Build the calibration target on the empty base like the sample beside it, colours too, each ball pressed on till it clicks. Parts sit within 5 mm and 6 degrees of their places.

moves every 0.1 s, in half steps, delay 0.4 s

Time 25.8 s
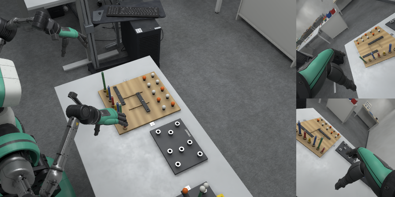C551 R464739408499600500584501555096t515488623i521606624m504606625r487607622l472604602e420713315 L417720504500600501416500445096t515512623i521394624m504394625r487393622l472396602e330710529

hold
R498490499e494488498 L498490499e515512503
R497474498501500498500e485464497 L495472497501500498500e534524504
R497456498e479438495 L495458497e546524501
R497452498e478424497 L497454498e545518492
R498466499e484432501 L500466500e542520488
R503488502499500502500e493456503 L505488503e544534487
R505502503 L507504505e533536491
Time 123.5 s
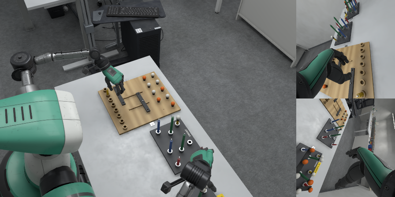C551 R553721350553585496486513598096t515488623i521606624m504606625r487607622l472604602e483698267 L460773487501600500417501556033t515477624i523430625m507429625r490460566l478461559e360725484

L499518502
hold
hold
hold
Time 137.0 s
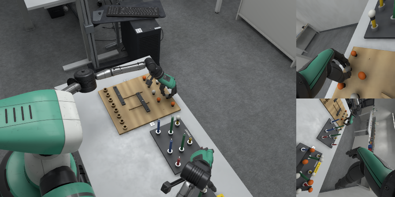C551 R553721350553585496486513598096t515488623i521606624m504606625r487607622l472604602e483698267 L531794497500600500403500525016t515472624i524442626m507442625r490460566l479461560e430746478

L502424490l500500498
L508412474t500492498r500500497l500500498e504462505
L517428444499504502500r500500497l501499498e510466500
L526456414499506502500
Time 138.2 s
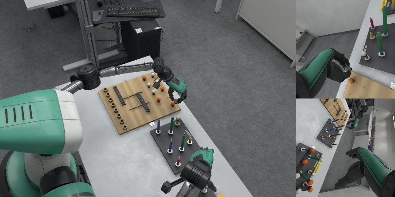C551 R553721350553585496486513598096t515488623i521606624m504606625r487607622l472604602e483698267 L540772468500600500405500531014t515471624i524442625m506442625r490459558l479459552e435738476

L532482395501508498500
L531486397501508498500
L528506407500506500500e536492452
L523528426500504500500
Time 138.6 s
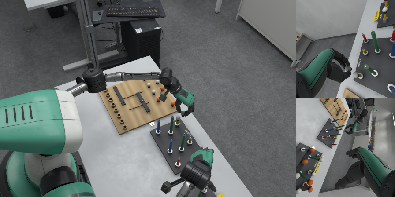C551 R553721350553585496486513598096t515488623i521606624m504606625r487607622l472604602e483698267 L547769446499600500407499536014t515471624i524442625m506442625r490458557l478458552e443736469

L513542458t501491498m500505498
L503544485t501492498
L499528502t501491498
L499510502t501492498
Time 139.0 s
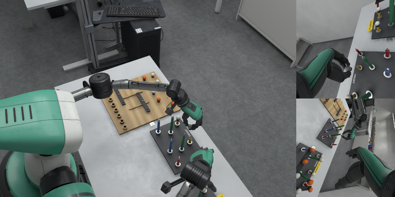C551 R553721350553585496486513598096t515488623i521606624m504606625r487607622l472604602e483698267 L553768429500600501408499540014t515471624i524442625m506442625r490458557l478458552e451734460

hold
hold
hold
L500508500
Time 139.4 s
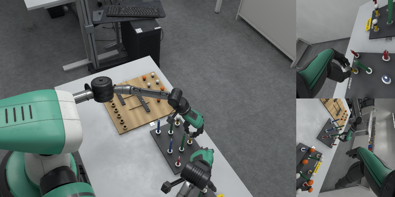C551 R553721350553585496486513598096t515488623i521606624m504606625r487607622l472604602e483698267 L554775424500600501409499541014t515471624i524442625m507443625r490458557l478458552e453737457

L498518499
L498522499
L500518500
L502510501
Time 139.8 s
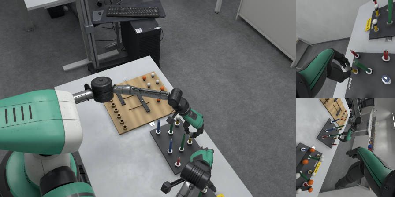C551 R553721350553585496486513598096t515488623i521606624m504606625r487607622l472604602e483698267 L554776423500600501409500541014t515471624i524442625m507443625r490458557l478458552e453737457

hold
L500500500
hold
hold
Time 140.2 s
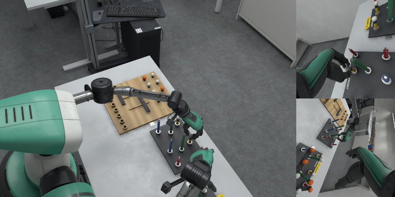C551 R553721350553585496486513598096t515488623i521606624m504606625r487607622l472604602e483698267 L555780423500600501409500541014t515471624i524442625m507443625r490458557l478458552e453739457

Lt500496499i499502499m500502499
L500498500t500501500i500501500m500501500
L500494500i500499500m500499500
L500492500t500501500i500498500m500498500
Lt500501500i500497500m500497500
Lt500503500i500497500m500497500
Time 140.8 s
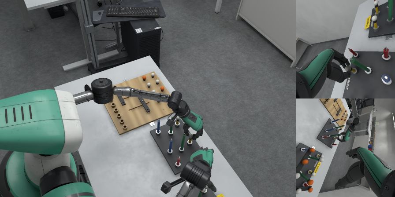C551 R553721350553585496486513598096t515488623i521606624m504606625r487607622l472604602e483698267 L555780423500600501409500541014t515471624i524442625m507442625r490458557l478458552e453740456

Lt500504500i500496500m500496500
Lt500501500i500495500m500494500r500501502l500500502
Lt500498500r500502506l500502505
Lt500493500i500505500m500506500r500502509l501503508
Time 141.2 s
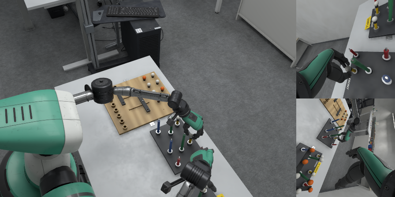C551 R553721350553585496486513598096t515488623i521606624m504606625r487607622l472604602e483698267 L555779423500600501409500540018t515473624i524440625m507440626r490458557l478458552e453739456

Lt500493500i500505500m500506500l501502506
Lt500494500i500506500m500506500
Lt500495500i500506500m500506500
Lt500500499i500506500m500502500
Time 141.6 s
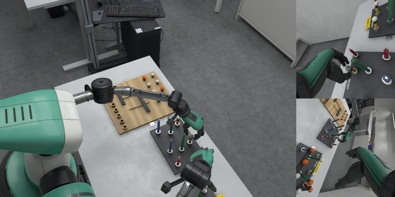C551 R553721350553585496486513598096t515488623i521606624m504606625r487607622l472604602e483698267 L555779423500600501409500541025t515475624i524435625m507435626r490459559l478459554e453739456

Lt500498500i500503500m500502499
L498500499t501488497i499504498m499505497r500500499l500500499
Lt502478493i498507496m499509495r500500497l500500497
Ll501500497
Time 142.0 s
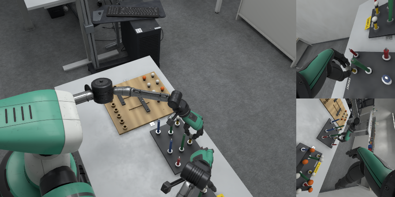C551 R553721350553585496486513598096t515488623i521606624m504606625r487607622l472604602e483698267 L555779423500600501409500541013t515469625i524442626m507442627r490460566l479461560e453739456

Li498509497m499510496r500500497
Lt502482494m499511495r500500497l501499497
hold
Lr500500497
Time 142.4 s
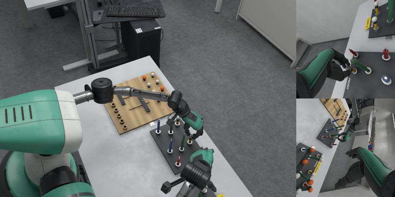C551 R553721350553585496486513598096t515488623i521606624m504606625r487607622l472604602e483698267 L555779423500600501409500540010t515467625i524443625m506442626r490460565l478461558e453739456

Lr500499497l500500498
L500504500
L499510502r500499498l500499498
L497518500t502481493i497510496m500511495r500499498
L496524502t502478492i497511495m500512494
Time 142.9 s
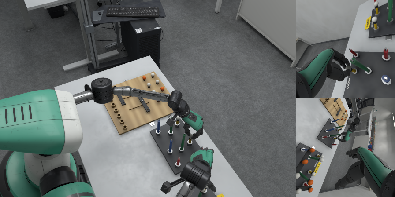C551 R553721350553585496486513598096t515488623i521606624m504606625r487607622l472604602e483698267 L555779423500600501409500541009t515466624i524443626m506442626r490460560l479460554e453739456

L496530502t503476491i497513495m500513494r500499499l500499499
L495536504t503475490r499499499
L497536505
L498536503r500499499
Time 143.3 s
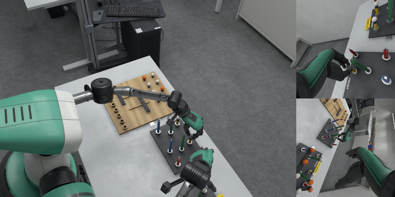C551 R553721350553585496486513598096t515488623i521606624m504606625r487607622l472604602e483697267 L555779423500600501409500541009t515466624i524443626m505442626r490459558l479460552e453740456

L498536503
hold
hold
L500518503t501487496i498506498m500507497
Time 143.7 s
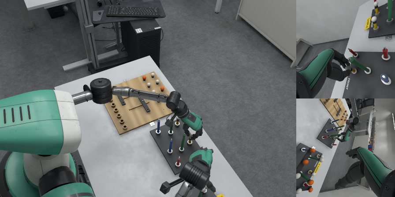C551 R553721349553585496486513598096t515488623i521606624m504606625r487607622l472604602e483697267 L554780423502600500409502540009t515466624i524443625m506442626r490458556l478458551e452740457

L503502502t501500500i500501500m500501500
L504500501t500501500i500499500m500499500
Lt500501500i500498500m500498500
Lt500501500i500497500m500497500
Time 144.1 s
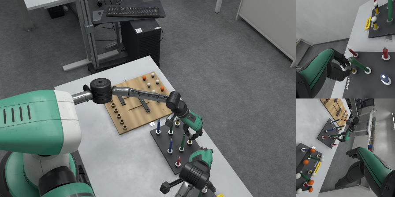C551 R553721349553585496486513598096t515488623i521606624m504606625r487607622l472604602e483698267 L554780423502600500409502540009t515466624i524443625m506442626r490457556l478458551e452740457

L498498499t500502500i500497500m500497500
L500478500t500509500i500489500m500490500r500501504l500502502
L502450501t500514500i499485500m500485500l501503503e504470501
L502418501t500510500i499488500m500488500r500503504l501502505e506454499
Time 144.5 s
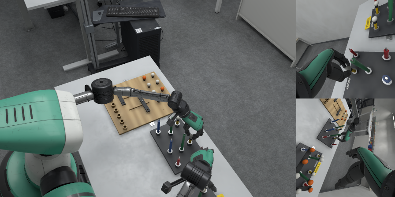C551 R554721350553585496486513598096t515488623i521606624m504606625r487607622l472604602e483698267 L555779423500600501409500540012t515468624i524442626m506441626r490457556l478458551e453740456

L498398503r500501505
L486398512m500499500
L474416526500498500500r500500504l500500502
L464448541500486500500
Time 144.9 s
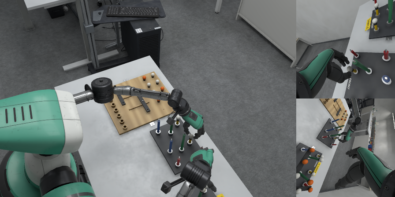C551 R554721350553585496486513598096t515488623i521606624m504606625r487607622l472604602e483698267 L555775423500600501409500541030t515476624i524432626m506431626r490458559l478460553e453737456

L454478551500472500500r500500502l500500502
L440500565499464502500l500500502e439502572
L427508576499464502500e427504576
L421510584499464502500
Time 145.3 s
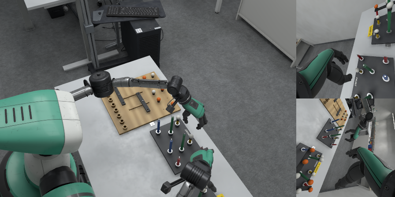C551 R553721349553585496486513598096t515488623i521606624m504606625r487607622l472604602e483697267 L552756426500600501408500540041t514481624i524426626m506425626r490460564l479461557e452729458

L420512586500464500500
L420514586500464500500
L420514583500464503500
L421512584500462503500e416500539
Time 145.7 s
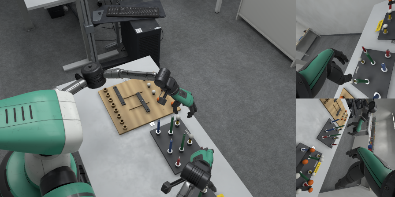C551 R553721350553585496486513598096t515488623i521606624m504606625r487607622l472604602e483698267 L541754438500600501402500519041t514481624i524426626m506425626r490460566l478461559e441729472

L421512584499462502500e415496533
L424512584499464502500
L428516579499464502500
L441524563502468501500
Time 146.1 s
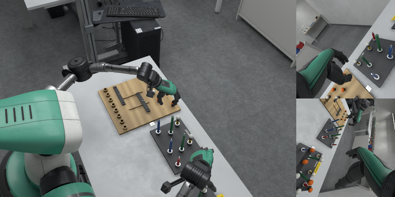C551 R553721350553585496486513598096t515488623i521606624m504606625r487607622l472604602e483698267 L527756453501600501400501497041t514481624i524426626m506426626r490460566l478461559e424731483

L453536550502474501500
L465562536500484503500
L473584528
L484604516
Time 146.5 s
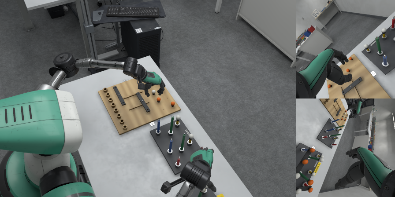C551 R553721350553585496486513598096t515488623i521606624m504606625r487607622l472604602e483698267 L509759472500600500405500468041t514481624i524426626m506426626r490460566l478461559e407731489

L493606507500500500500e484522499
L498588499e494516498
L498562499
L500534497
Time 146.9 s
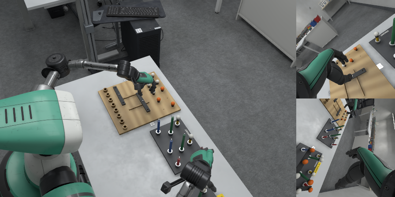C551 R553721350553585496486513598096t515488623i521606624m504606625r487607622l472604602e483698267 L501770480500600501410500456041t514481624i524426626m506426626r490460566l478461559e397734490

hold
L500500500
hold
hold
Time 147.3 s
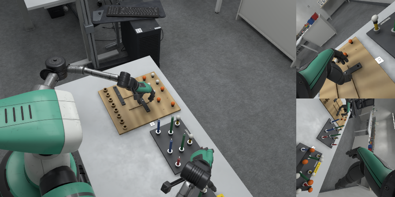C551 R553721350553585496486513598096t515488623i521606624m504606625r487607622l472604602e483697267 L501788481499600500410500456041t514481624i524426626m506426626r490460566l478461559e395738490

hold
L500512500t501497500i500504500m500504500
L500528500t501495500i500506500m500506500
L500536500
L500532500t500496500i500506500m500506500
L500518500t500496500i500506500m500506500
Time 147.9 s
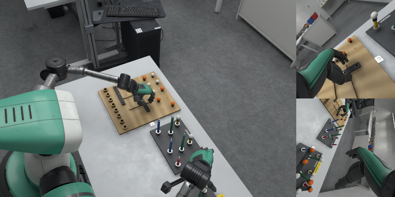C551 R553721350553585496486513598096t515488623i521606624m504606625r487607622l472604602e483697267 L500790481500600501410500456041t514481624i524426626m506426626r490460566l478461559e395738490

L498506499501500498500t500496500i500506500m500506500
L498500499t500496500i500506500m500506500
Lt500496500i500506500m500506500
Lt500496500i500506500m500506500
